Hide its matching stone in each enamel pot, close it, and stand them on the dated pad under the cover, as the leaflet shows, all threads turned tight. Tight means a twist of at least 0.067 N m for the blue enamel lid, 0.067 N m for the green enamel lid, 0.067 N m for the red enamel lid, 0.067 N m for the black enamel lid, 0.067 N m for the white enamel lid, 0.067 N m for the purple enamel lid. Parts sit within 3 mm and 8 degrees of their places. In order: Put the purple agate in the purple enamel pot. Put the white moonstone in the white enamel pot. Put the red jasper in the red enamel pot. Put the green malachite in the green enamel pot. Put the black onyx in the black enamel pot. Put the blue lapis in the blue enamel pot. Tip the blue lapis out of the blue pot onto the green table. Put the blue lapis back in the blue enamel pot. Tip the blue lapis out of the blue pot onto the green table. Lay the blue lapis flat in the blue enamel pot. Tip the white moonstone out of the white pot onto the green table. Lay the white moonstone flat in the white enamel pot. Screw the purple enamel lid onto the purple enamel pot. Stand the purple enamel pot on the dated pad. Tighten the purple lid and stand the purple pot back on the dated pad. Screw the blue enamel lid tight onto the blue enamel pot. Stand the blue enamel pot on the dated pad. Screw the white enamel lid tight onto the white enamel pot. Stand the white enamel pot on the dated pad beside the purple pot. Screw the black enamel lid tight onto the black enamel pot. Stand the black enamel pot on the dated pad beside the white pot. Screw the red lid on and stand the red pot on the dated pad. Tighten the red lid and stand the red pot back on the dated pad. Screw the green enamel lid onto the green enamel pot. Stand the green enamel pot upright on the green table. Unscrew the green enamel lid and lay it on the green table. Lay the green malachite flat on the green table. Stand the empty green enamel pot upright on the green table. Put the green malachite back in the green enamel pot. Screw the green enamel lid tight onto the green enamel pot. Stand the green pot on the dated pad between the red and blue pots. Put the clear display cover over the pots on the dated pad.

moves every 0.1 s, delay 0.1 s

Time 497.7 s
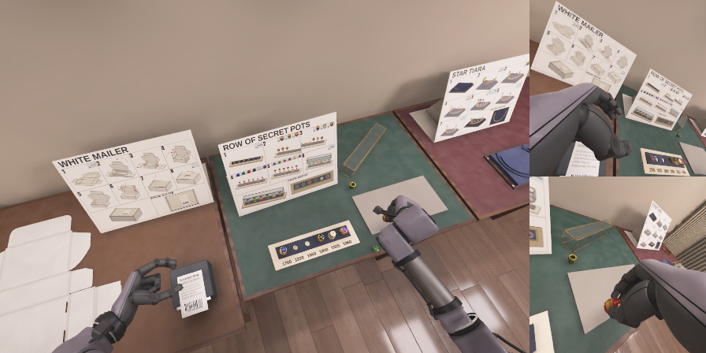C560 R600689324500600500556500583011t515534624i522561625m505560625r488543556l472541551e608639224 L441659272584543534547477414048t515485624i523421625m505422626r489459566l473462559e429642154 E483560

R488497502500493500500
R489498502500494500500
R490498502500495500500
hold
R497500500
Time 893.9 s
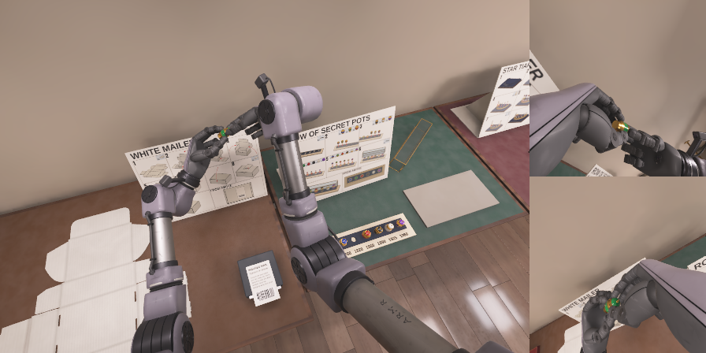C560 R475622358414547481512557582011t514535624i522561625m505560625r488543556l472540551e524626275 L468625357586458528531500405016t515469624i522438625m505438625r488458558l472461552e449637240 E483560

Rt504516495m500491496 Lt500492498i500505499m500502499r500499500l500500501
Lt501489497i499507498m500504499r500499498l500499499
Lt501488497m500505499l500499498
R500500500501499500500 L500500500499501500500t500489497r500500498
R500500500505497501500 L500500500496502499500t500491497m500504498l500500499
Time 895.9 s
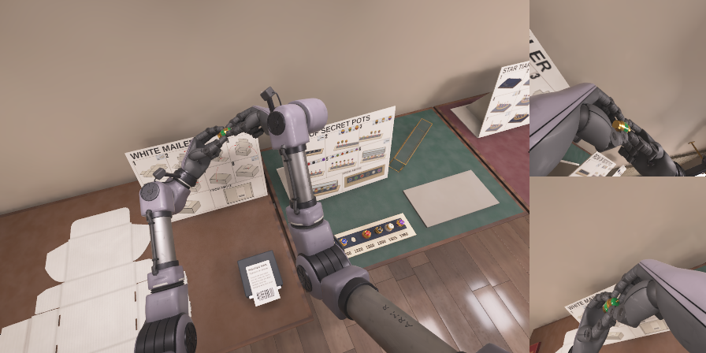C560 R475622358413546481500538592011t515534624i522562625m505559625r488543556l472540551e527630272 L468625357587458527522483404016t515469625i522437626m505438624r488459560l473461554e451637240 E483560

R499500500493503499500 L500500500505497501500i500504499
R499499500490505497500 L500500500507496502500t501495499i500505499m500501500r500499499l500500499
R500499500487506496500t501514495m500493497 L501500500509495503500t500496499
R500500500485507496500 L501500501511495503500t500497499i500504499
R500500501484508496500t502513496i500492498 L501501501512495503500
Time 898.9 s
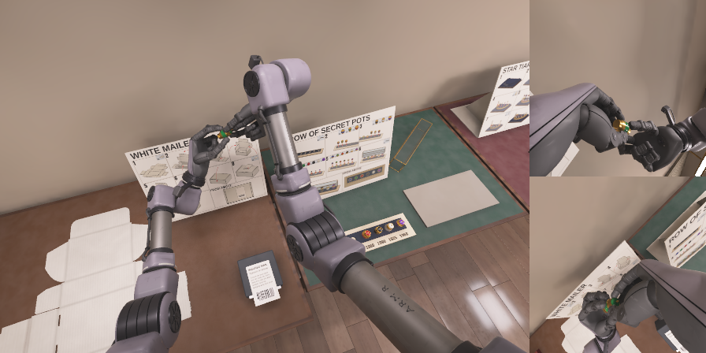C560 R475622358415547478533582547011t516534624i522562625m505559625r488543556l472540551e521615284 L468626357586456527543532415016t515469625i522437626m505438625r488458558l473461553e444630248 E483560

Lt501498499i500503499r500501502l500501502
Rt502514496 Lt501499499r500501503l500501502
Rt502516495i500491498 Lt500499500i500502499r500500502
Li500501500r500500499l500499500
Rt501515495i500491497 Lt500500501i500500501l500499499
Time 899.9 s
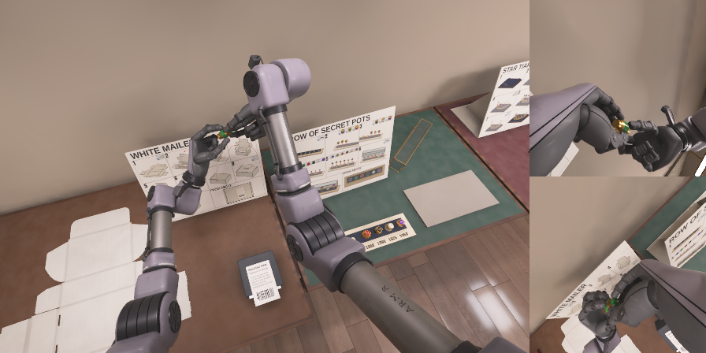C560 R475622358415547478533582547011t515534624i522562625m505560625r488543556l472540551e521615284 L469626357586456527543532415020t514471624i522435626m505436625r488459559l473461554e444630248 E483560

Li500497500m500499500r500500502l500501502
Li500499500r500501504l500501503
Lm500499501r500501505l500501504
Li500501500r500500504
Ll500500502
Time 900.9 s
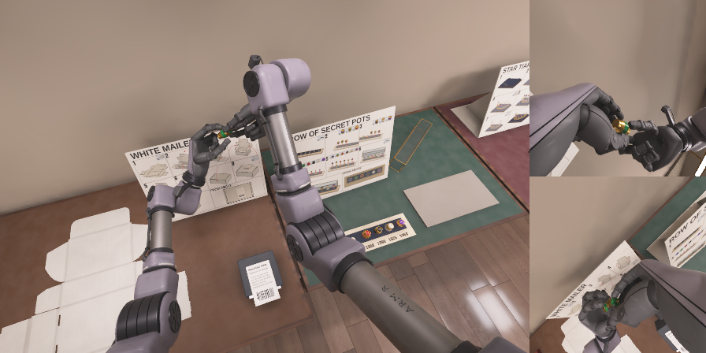C560 R475622358415547478533582547011t516534624i522562625m505560625r488543556l472540551e521615284 L469626357586456527543531415025t514473625i522433626m505433626r489460566l473462559e444630248 E483560

R500500500511495503500t501518494 L500500499491504497500
R500500499514494503500t502519493i499489497m500491496 L500500499489505497500
R500500499516493504500 L500499500488505497500
R500500500516493504500 L500499501489505497500
R500500500513494504500t502518494i500490496 L500500500491505497500
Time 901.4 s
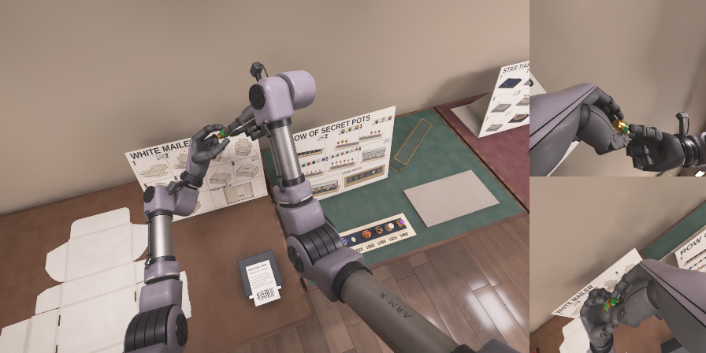C560 R475622358415548479523570567011t515535624i522561625m505560625r488543556l472540551e522620280 L469625357586457527537515408025t514473625i522433626m505433626r489460566l473462559e447634243 E483560

R500500500510495503500t502517494m500492496 L500500500492504498500
R500500500
R500500500502499501500
R500500500
hold
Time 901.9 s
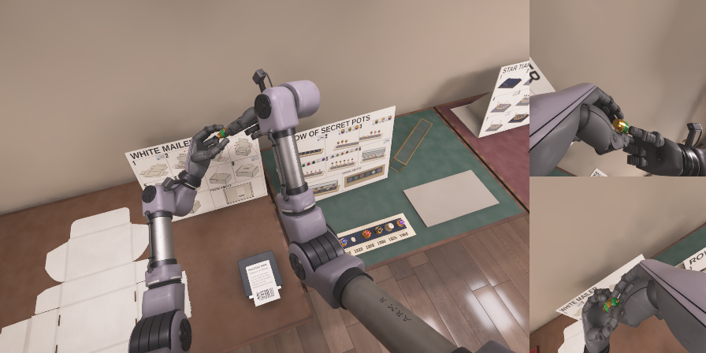C560 R475622358414547480516562577011t515534624i522561625m505560624r488543556l472540551e523624277 L469625357586458527533506406025t514473625i522433626m505433626r489460566l473462559e448636241 E483560

Rt502519493m500491496
hold
hold
R500500500499501501500 L500499501t501495500i500505500m500504500
L500499501501500500500t501494500i499507500m500506500
R501500500499502501500 L500500501501499500500t500494500m500506500
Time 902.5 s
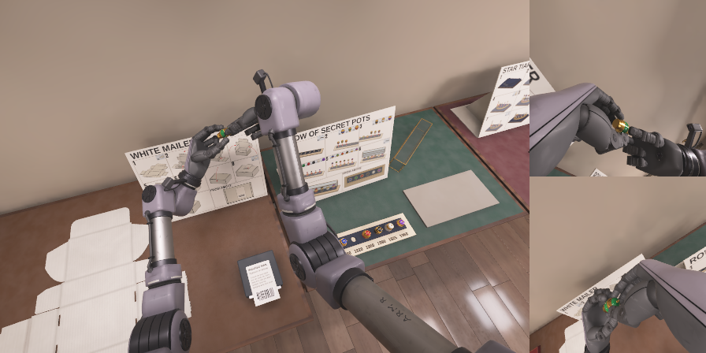C560 R475622358413546480516563576011t515535624i522561625m505560625r488543556l472540551e524624277 L469625357586457527533506406019t515470625i522436626m505436626r489460566l473462559e448636241 E483560

R501500500498502501500 L500500501502499500500t501494498i500504498m500503498
L501500500502499500500t502483494i499509496m500506496r500500498l500500498
R500499500498501500500 L500500500502499501500t502478492i499512496m500508496r500500497
Lt501484494i499509497m500504498r500500497l500500497
R500500500499501499500 L499500500501499500500t502483494i499511497m500505498r500500497
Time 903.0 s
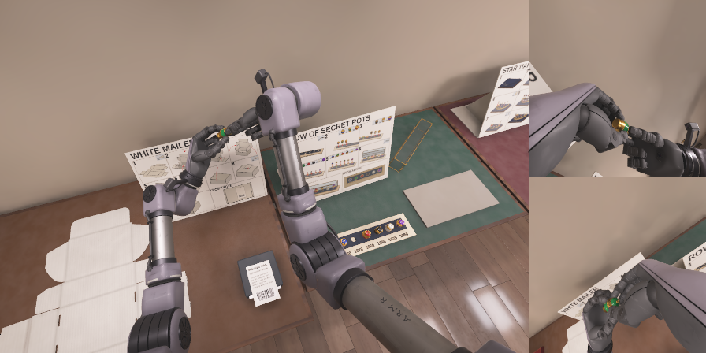C560 R475622358413545481518565574011t515535624i522562625m505560625r488543556l472540551e524624277 L469625357586457527534509406014t515468624i522437626m505440624r489460564l473462557e448636242 E483560

R500500500499501499500 L500500500502499500500r500500497l500500498
R500499500498501499500 L500500499i499511496r500500497l500500498
L500500499502500501500r500500497l500500498
R500500500497501499500
R500500501496501499500 L500500500502499501500r500499497l500499498
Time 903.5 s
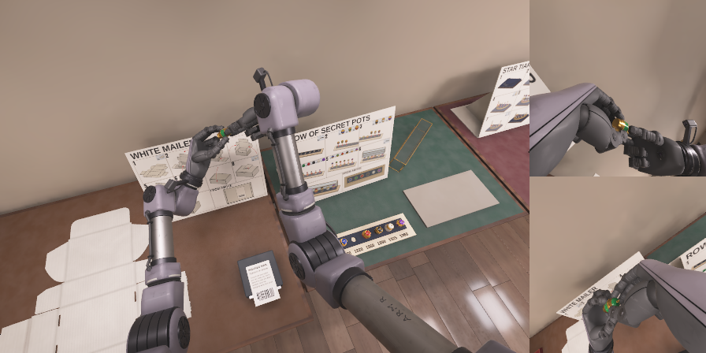C560 R475622358413546481519567572011t514535624i522561625m505560625r488543556l472540551e523623277 L469625357586457527535512407014t515467624i522437625m505440624r489460559l473462554e448635242 E483560

R500500501496502499500 L500500500502498500500
R501500501497502499500t504518494 L500500500502499500500t502482494i499512496l500499498
R501500500497501499500 L500500499502499500500t502481494i499513496m500506498r500499499
Lt502482494i499512496r500498499l500499499
Lt502483494
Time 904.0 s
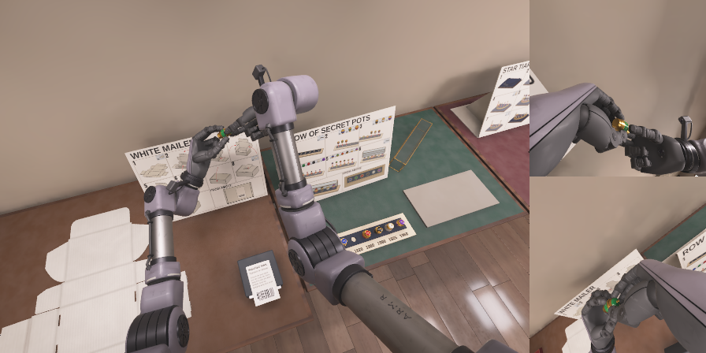C560 R475622358413546480522571567011t515534624i522561624m505559625r488543556l472540551e523622278 L469625357586457528537515408014t514467624i522437626m505439624r488458556l472461551e447635243 E483560

R500500500 Lt502484495m500506498
Lt502485495m500505498
Li499512496
Li499511496
Lt502486495m500504498
hold
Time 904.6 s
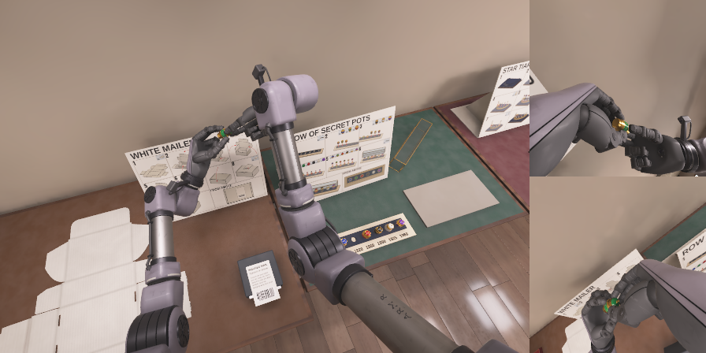C560 R475622358413546480522571567011t515534624i522561624m505559625r488543556l472540551e523621279 L469625357586457528537515408014t514467624i522437625m505439625r488457555l472460551e447635243 E483560

hold
R500500500497502499500 L500500500502499501500t503484494i499512496m500505498
R500499500494504498500 L500500500505498502500t503483494
R500499501492504498500 L500500500506498502500t503482494i499513496m500506498
R500500501492503498500 L500500500506498502500
R501500500495502499500
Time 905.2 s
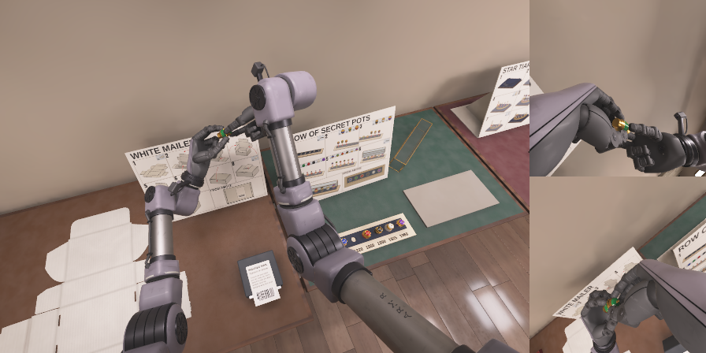C560 R475622358413546481526575561011t515534624i522561624m505559625r488543556l472540551e522620280 L469625357586457527539521410014t515467624i522437625m505440624r488457555l472460551e446634244 E483560

L500500500501499500500t502483494
Lm500505498
hold
Lt501484495
L499500500
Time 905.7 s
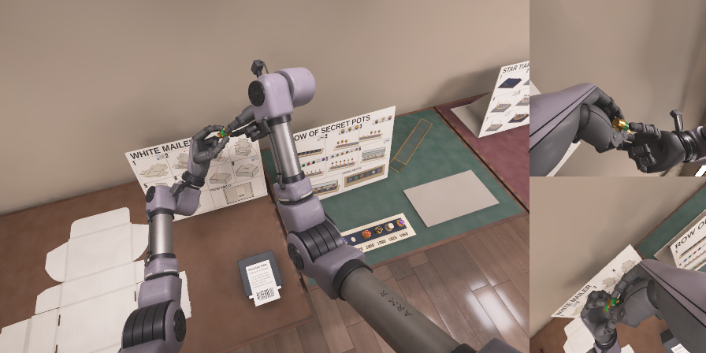C560 R475622358413546480528577557011t515534624i522561624m505560625r488543556l472540551e522619281 L469625357586457527540523411014t515467624i522437626m505440624r488457555l472460551e446633245 E483560

hold
Ri500491498 Lt501484495i499512496m500504499
R500500501499501500500 L500500500501500500500t502485495
R500500501496502499500 L500500500503499501500
R500500500493503498500t503517494m500492496 L500500500505498502500
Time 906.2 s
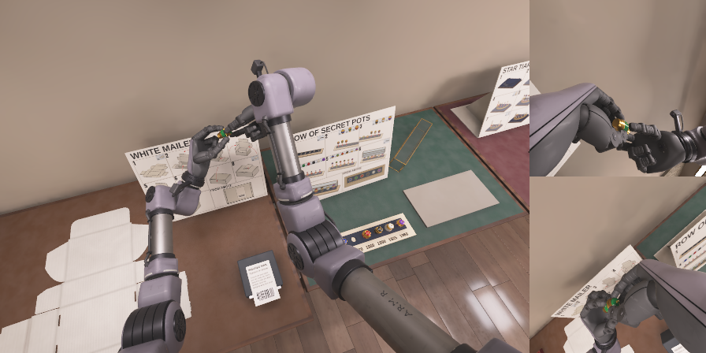C560 R475622358413546480528577557011t515534624i522561625m505560625r488543556l472540551e522619281 L469625357586456527540524411014t515467624i522437625m505440625r488457555l472460551e446633245 E483560

R500499500492504497500t502516495i500492497m500493497 L500500500506497502500
R500499500492504498500t502515495i500493497 L500500500506497502500t501486495i499511496m500503498
Rt502514495 L500500500504498501500
R500500501498501499500t503514496i500493498 Lm500503499
Rt503515495i500492498 Lt502484495i499512496
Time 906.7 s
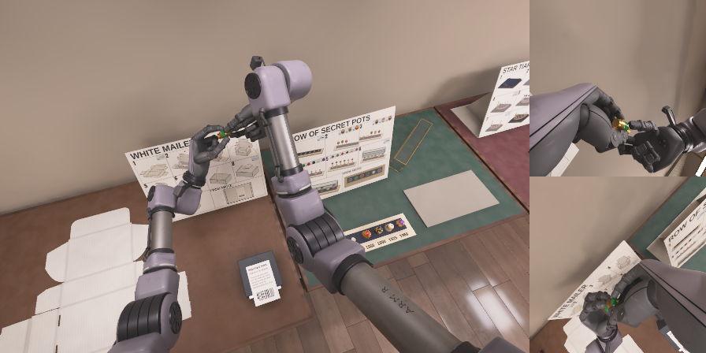C560 R475622358414546480533582546011t515534624i522562625m505560625r488543556l472540551e522615283 L469625357586457527543532416014t515467624i522437625m505440624r488457555l472460551e444630248 E483560

Rt503517494i500491497m500492496 Lt502483494i499513496m500505498
hold
Rt502516495m500493497
hold
hold
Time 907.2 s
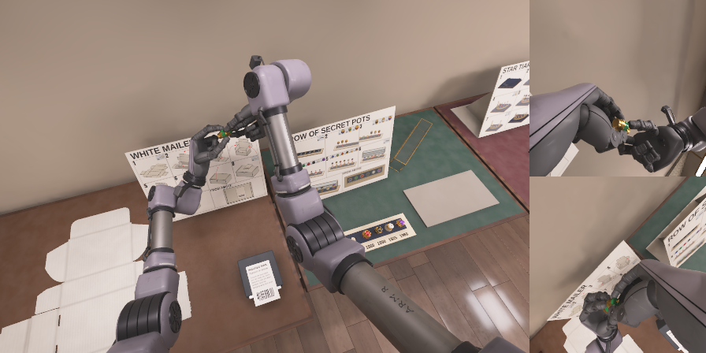C560 R475622358414547480534582546011t515534624i522561625m505560625r488543556l472540551e521615283 L469625357586456527543532416014t514467624i522437625m505439624r488457555l472460551e444630248 E483560

R500500500 Lt501492498i499507498m500502499
Lt501500500i500501500m500501500
Lt500501500i500499500m500499500
hold
Rt503515495i500492498 Lt500500499i500499500m500499500
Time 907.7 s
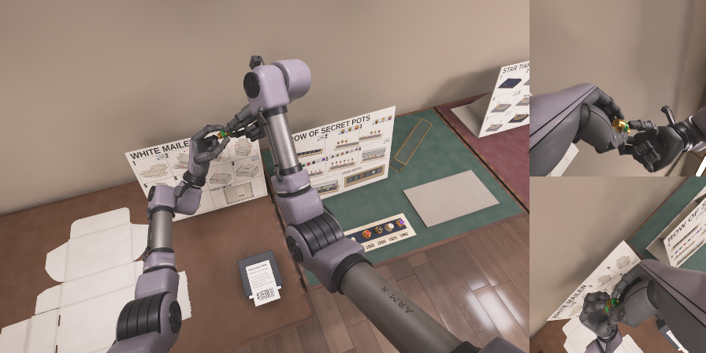C560 R475622358414547480534582546011t515534624i522561625m505560625r488543556l472540551e521615283 L469625357586456527543532416017t515469624i522435626m505438625r488457555l472460551e444630248 E483560

Lt500501500i500499500m500499500
Lt500503500i500497500m500497500
Rt502514495i500492497 Lt500502500
Ri500492497m500494497 Li500499500
Rt501513496 Lt500501500m500499500r500502504l500501503
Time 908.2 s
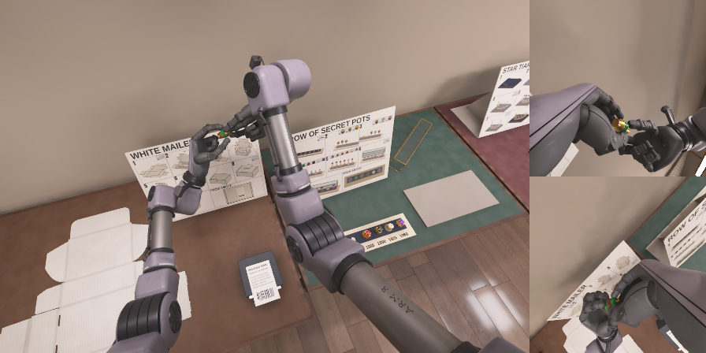C560 R475622358414547480534582546011t516534624i522562625m505560625r488543556l472540551e521615283 L469625357586456527543532416022t514471624i522432626m505435625r488457555l472460551e444630248 E483560

Rt501515495i500491497m500493497 Lt500502501r500501505l501502505
Rt501517494i500490497 Lm500499501r500501505l501502506
Rm500492497 Li500501500r500501505l500501505
Lt501500500m500499500r500501505
Lr500501504
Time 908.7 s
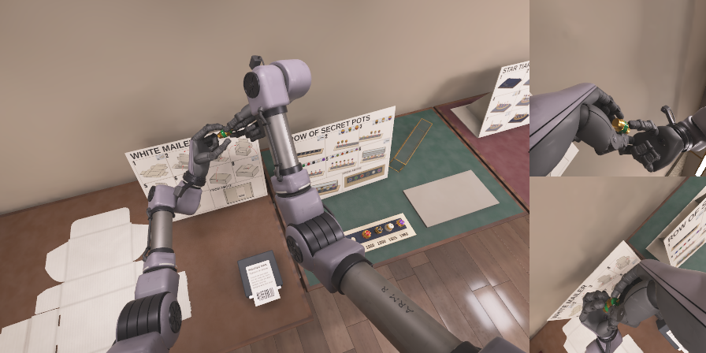C560 R475622358414547480534582546011t515535624i522562625m505560625r488543556l472540551e521615283 L469625357586456527543532416025t514473624i522433626m505434626r489459563l473463558e444630248 E483560

R500500500502499501500 L500500500499501500500l500500501
R500500500505497502500 L500500500497502499500
R500500500509496503500t502516495i500491497m500493497 L500500500493503498500
R500500499513494503500 L500500500490504497500
R500501499515493504500 L500500499489505497500
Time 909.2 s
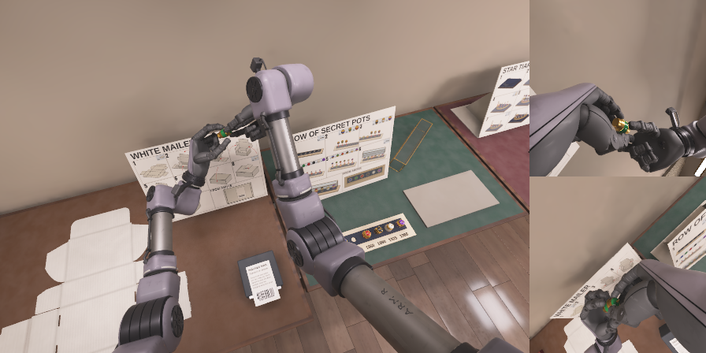C560 R475622359414546480529579554011t515535624i522562625m505560625r488543556l472540551e522617282 L469625357586457527540526412024t515473624i522433626m505433625r489460566l473462559e445631247 E483560

R500501500516492505500t501515495 L500499500488506496500
R501500500517492505500 L500499500487506496500
R501500500517492505500t501514495i500492497 L500500500487506497500
R500501499514493504500t501513496m500494497 L499500500489505497500
R500500500511495503500i500492498 L499499500492504498500
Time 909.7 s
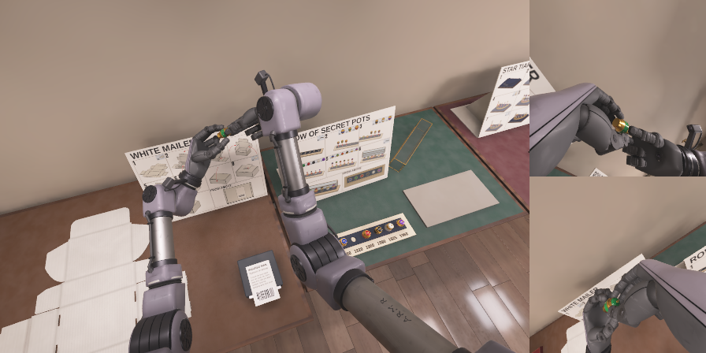C560 R475622358413545481515561578011t515534624i522562625m505560625r488543556l472540551e524624276 L469626356586458527532504405024t515473624i522433626m505433625r489460566l473462559e448636241 E483560

R500500500507497502500t502515495i500492498m500493497 L500499501494502498500
hold
R501500500501500501500
hold
R500500500500500500500t501514495m500494497
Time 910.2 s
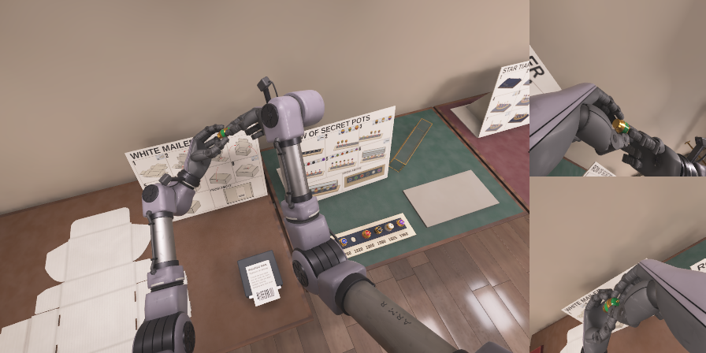C560 R475622358412544482510554584011t515534624i522562625m505560625r488543556l472540551e525627274 L469625357586458528529496404024t515473624i522433626m505433625r489460566l473462559e450637240 E483560

hold
hold
hold
R500500500500500499500 Lt500497500i500505500m500503500
R500499500499500498500t502515495i500491497m500492497 L500500501501500501500t500495500i499506499m500505500
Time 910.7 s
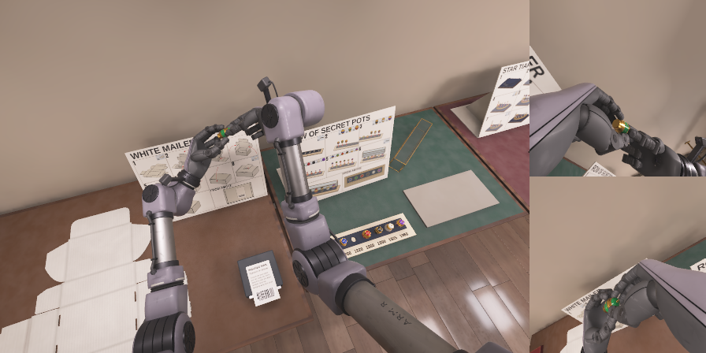C560 R475622358412545482510554583011t515535624i522562625m505560625r488543556l472540551e525627274 L469625357586458528529497404024t515473624i522434626m505433625r489460566l473462559e450637240 E483560

R499499500499500498500i500491497 L499499501502500501500i499506499
R499499501498500498500i500491497 L499499501502499500500t500501500i500501500m500505500
Ri500491497 L500500500502499500500t501489496i499506498m500504498r500500499l500500499
R500500500499501499500 Lt502477492i499512496m500508496r500500497l500500497
R500500500499501500500 L500500500501499501500t503470488i499516494m500511494
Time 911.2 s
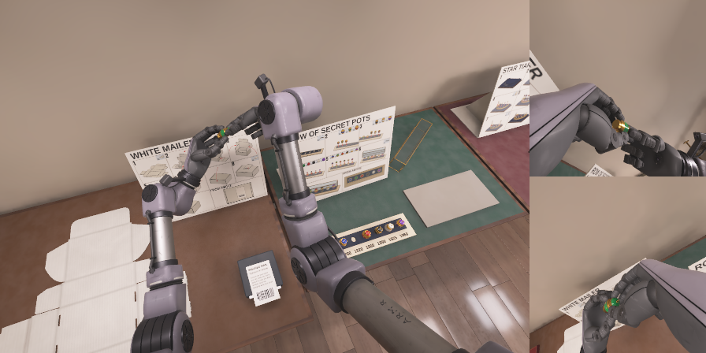C560 R475622358414547481512556582011t515535624i522562625m505560625r488543556l472540551e524626275 L469625357586457527530500405014t515468624i522438625m505440624r489460564l473462558e449636241 E483560

R500500500498501500500 L500500500502499501500t502479493i499512496m500507497r500500497l500500497
Lt502481493r500500497l500500498
R500499500498501499500 L500500500502499500500l500500498
R500499499497501499500 L500500499502499501500t502483494i499511496m500506497r500500497l500500498
R500500500496502499500 L500500499503499501500t502484495l500499498
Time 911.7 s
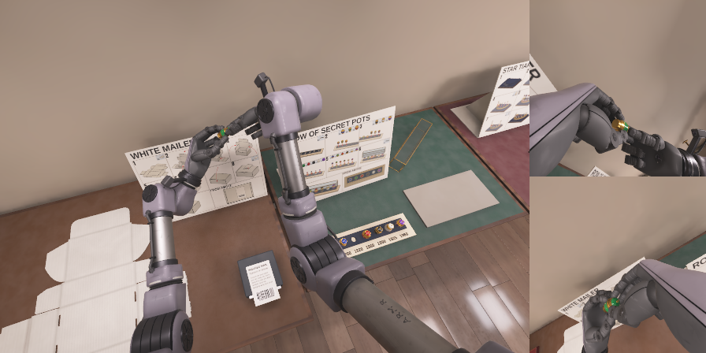C560 R475622358414547481514558580011t515535624i522562625m505560625r488543556l472540551e524625275 L469625357586457528532503405014t515468624i522438625m505440624r489460560l473462555e449636241 E483560

R500500500494503499500 L500500500504498501500i499510497m500505497r500499497l500499498
R500499500493503498500 L500500500504498501500t501485495l500499498
R500499500494503498500 L500500500504498501500r500499498
R500500500495502499500 L500500500503499501500
R500500500 L500500500502499501500t501484495r500499499l500499499
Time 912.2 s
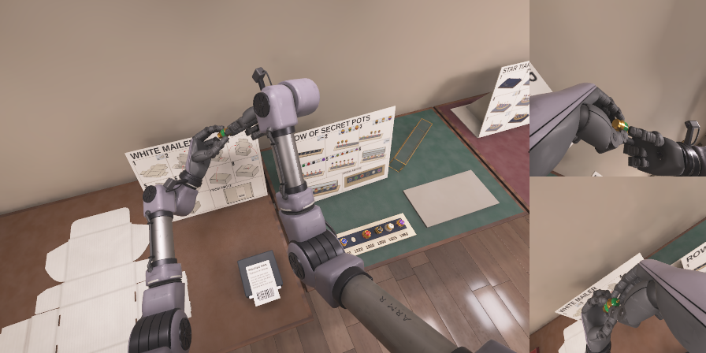C560 R475622358414547480519565573011t514535624i522562625m505560625r488543556l472540551e523623277 L469625357586457527534509407014t515468624i522438625m505440624r488458557l473461552e448636241 E483560

L500500500t501482494i499512496m500506498
R500500500t503514496m500493497 Lt502479492i499513495m500508497l500499499
Lt502477491i499515495m500509496r500499500
Lt502476491
Ri500493498
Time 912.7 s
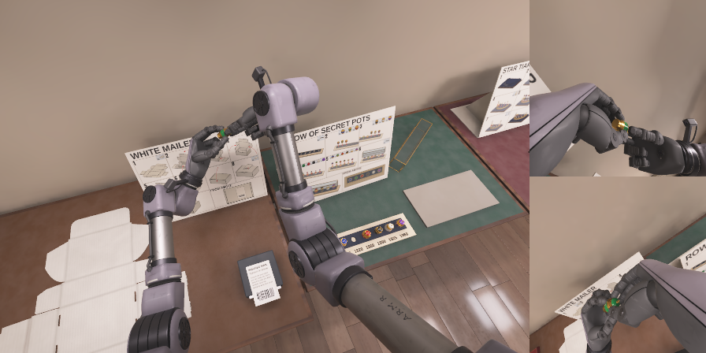C560 R475622358414547480519566572011t514534624i522561625m505560625r488543556l472540551e523622278 L469625357586457527535510407013t515467624i522438625m505440624r488457556l472460551e448636242 E483560

Rt504513496i500493498 Lt502477491
Ri500493498 Lt502478491
Rt504512496i500493498m500494497 Lt502479492i499514495m500508496
Rt503512496 Lt501480493
R500500500499501499500 Li499513495m500507497
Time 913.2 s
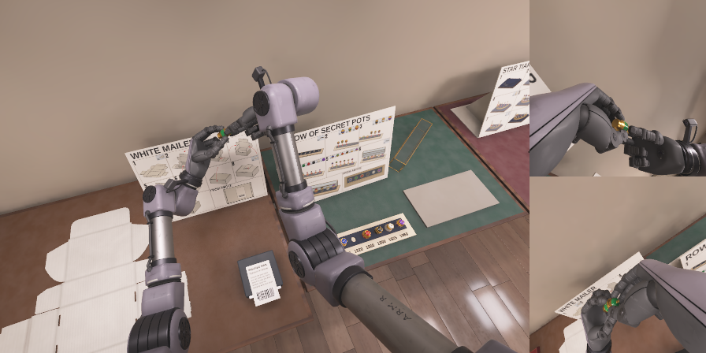C560 R475622358414547480519566572011t515534624i522562625m505560625r488543556l472540551e523622278 L469625357586457527535510407013t516467624i522438626m505440624r488457556l472460551e448636242 E483560

R500500500497502499500i500493498 L500500500502499500500t501481493
R500499500495503499500t503514496m500493497 L500500500504498501500
R500499500493503498500i500492498 L500500500505498501500
R500500501493503498500 L500500500505498501500t502480492
hold
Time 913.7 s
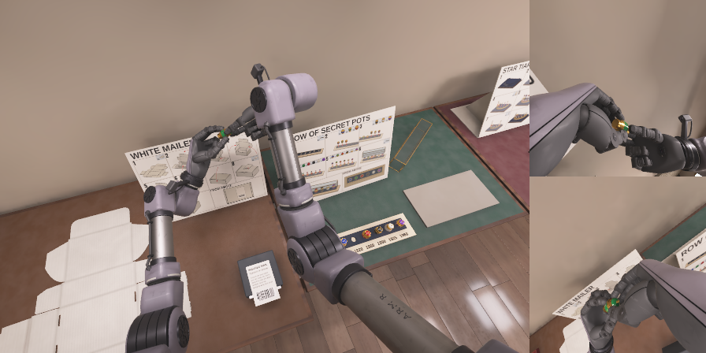C560 R475622358414548480524571566012t514534624i522561625m505560625r488543556l472540551e522621279 L469625357586457527537515408014t515467624i522438625m505440624r488457556l472460551e447635243 E483560

R500500500 L500500500502499501500
Rt504512496i500494498m500494497 Lt501479492i499515495m500508496
Ri500495498
Rt505511497m500495498 Lt501478491i499516494m500509496
hold
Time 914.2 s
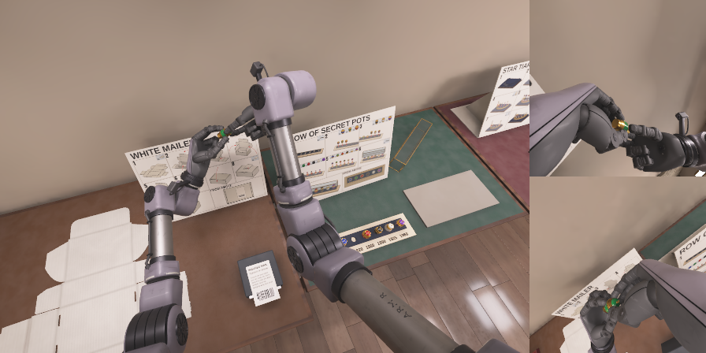C560 R475622358414547480525572565012t514534624i522561625m505560625r488543556l472540551e522620280 L469625357586457527538518409013t516467623i522438625m505440624r488457556l472460551e447634243 E483560

Rt505514496i500494498m500494497
Rt504515495i500493498m500493497
R500500500499500500500i500493498
R500500500497501499500i500493498 L500500500502499500500
R500500500494503498500 L500500500504498501500
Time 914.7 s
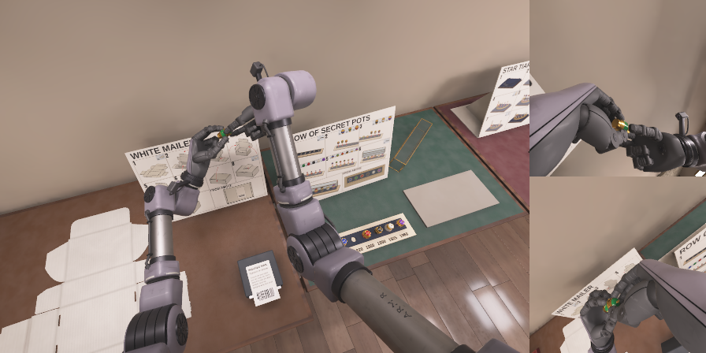C560 R475622358414547479525573564012t515534624i522561625m505560625r488543556l472540551e522620280 L469625357586457527538518409013t516467623i522438625m505440624r488457556l472460551e447634243 E483560

R500499500493504498500 L500500500505498501500
R500499500493503498500 L500500500505498501500
R500500500 L500500500
L500500500502499501500t500478492m500508496
hold
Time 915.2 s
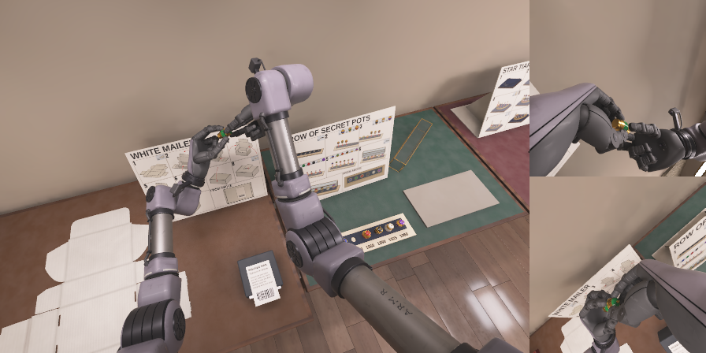C560 R475622358415548479529577556011t514534624i522562625m505560625r488543556l472540551e521617282 L469625357586456527540524412013t516467623i522438625m505440624r488457556l472460551e445633245 E483560

hold
hold
R500500500497502499500 L500500500502499501500
R500500500494503498500 L500500500504498501500t500479492i499515495m500507497
R499499501492504498500t506514496 L500499500506497501500
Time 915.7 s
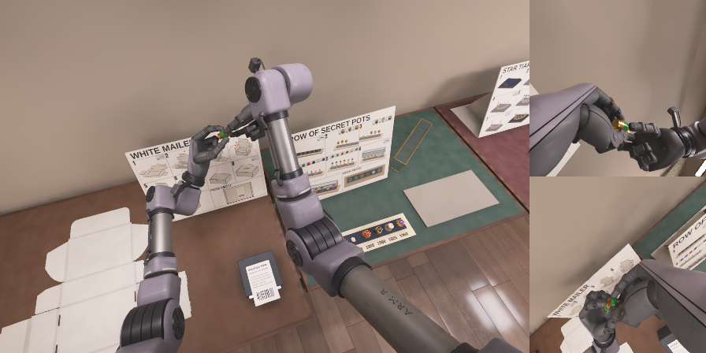C560 R475622358415548479531578554011t514534624i522562625m505560625r488543556l472540551e521617282 L469626357586457527541526413013t516467624i522438625m505440624r488457556l472460551e445632246 E483560

R500499501492504498500 L500499500506497501500
L500500500504498501500
hold
Rt504513496 Lt500484494i499513495m500506497
Lt501482494i499514495m500507497
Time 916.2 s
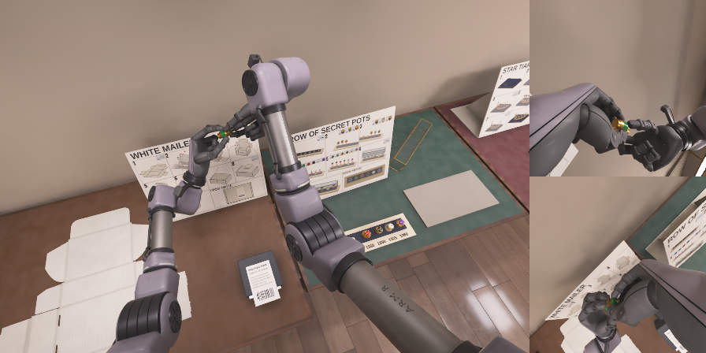C560 R475622358415548478535582546011t517534625i522562625m505560625r488543556l472540551e521614284 L469625357586456527543532416013t515467623i522438625m505439624r488457556l472460551e444630248 E483560

Rt502512496i500493498m500494498 Lt501481493i499515495m500508497
Rt502511496 Lt501480493
hold
hold
Rt502512496m500493497 Lt501490497i499507498m500504498
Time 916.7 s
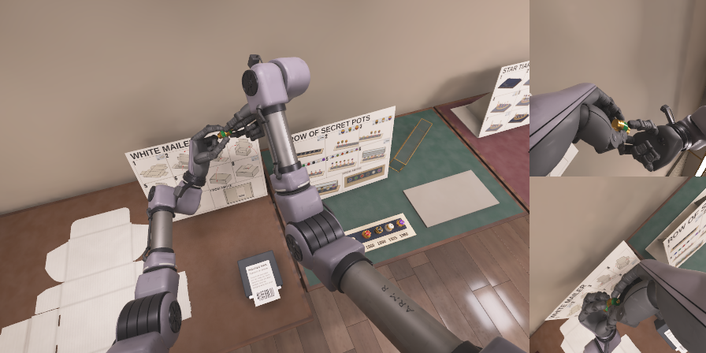C560 R475622358415548478535582546012t517534624i522562625m505560625r488543556l472540551e521614284 L469625357586456527543532416013t514467623i522438626m505439625r488457556l472460551e444630249 E483560

Rt502514496i500492498 Lt501500500i500499500m500501500
Ri500492497m500492496 Lt500501500m500499500
Rt502514495
Lt499500500i500500499m500499500
Lt500501500i500499500m500499500
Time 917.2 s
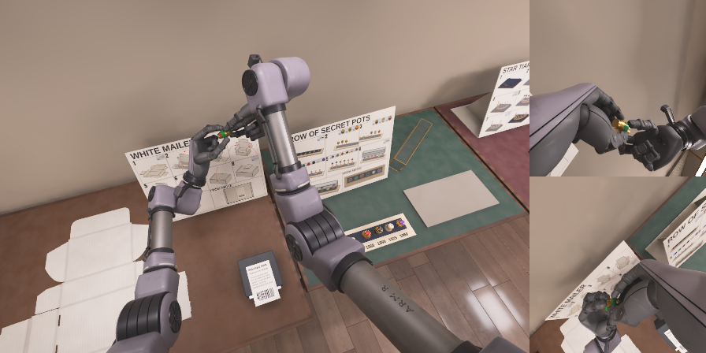C560 R475622358415548478535582546011t517534624i522562625m505560625r488543556l472540551e521614284 L469625357586456527543532416017t515469624i522436626m505438625r488457556l472460551e444630249 E483560

Rt501515495 Lt500503500i500497500m500496500
Rt501518494i500490497m500491496
Lt500501500
Lt500501500r500502504l500501504
Lr500501505l501502506
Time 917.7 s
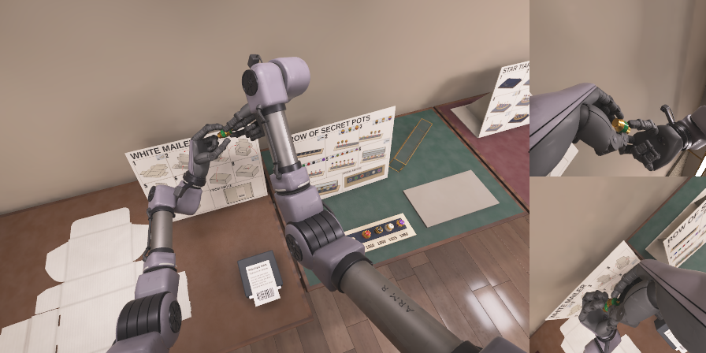C560 R475622358415548478535582546011t516535624i522561625m505560625r488543556l472540551e521614284 L469625357586456527543533416023t514472624i522433626m505434625r488457556l472460551e444630249 E483560

Rt501517494 Lr500501505l501502507
Lr500501505
Rt501516494i500491497m500492496 Lt501501501i500501500r500501504l500500503
Lr500501504
R500500500502499501500t501515495i500492497 L500500500498501500500
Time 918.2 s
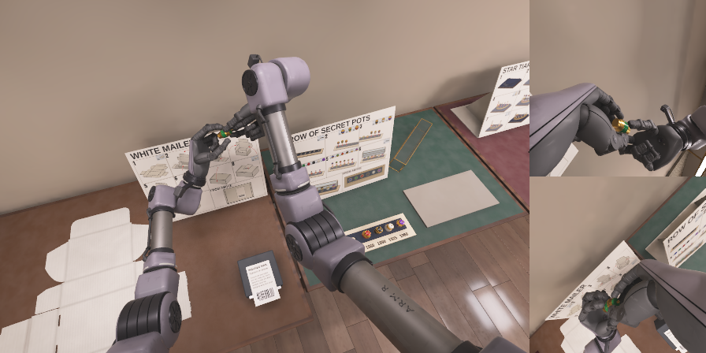C560 R475622358415548478535582546011t516535624i522561625m505560625r488543556l472540551e521614284 L469625357586456527543533416024t515473624i522433626m505434625r489459564l473462559e444630249 E483560

R500500500506497502500t501516495i500491497 L500500500495503499500
R500501499511495503500 L500500500492504498500
R500500499514493504500t501518494m500491496 L500500500490505497500
R500500499514493504500 L500500500489505497500
R500500500513494504500 L500500500490505497500
